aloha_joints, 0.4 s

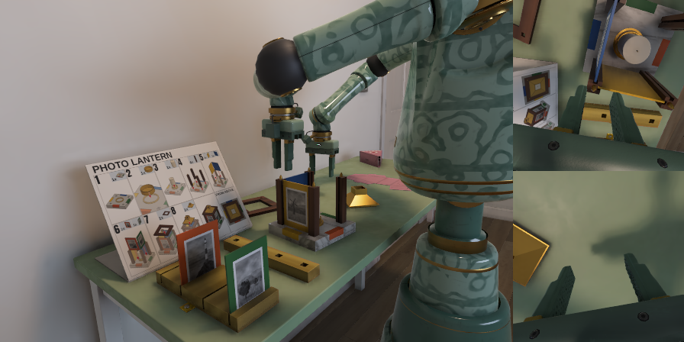R joints 77 56 -113 98 91 -64 -10, 400 -326 86, 1 1 -100, 97 -23 0, 62. L joints 73 20 -88 96 103 -105 -6, 422 47 195, 2 0 -100, -90 44 -2, 30. Torso joints 449. Base. Camera 128 904 394, 39 -89 -23, -92 -39 -5
[1.274, 0.345, -1.537, 1.673, 1.800, -1.834, -0.110, 0.27, 1.341, 0.974, -1.979, 1.703, 1.593, -1.123, -0.179, 0.57, 0.449, 0.000, 0.000, 0.000]

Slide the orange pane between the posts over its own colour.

[1.233, 0.584, -1.461, 1.702, 1.798, -1.813, -0.307, 0.27, 1.341, 0.974, -1.980, 1.704, 1.593, -1.124, -0.178, 0.57, 0.449, 0.000, 0.000, 0.000]
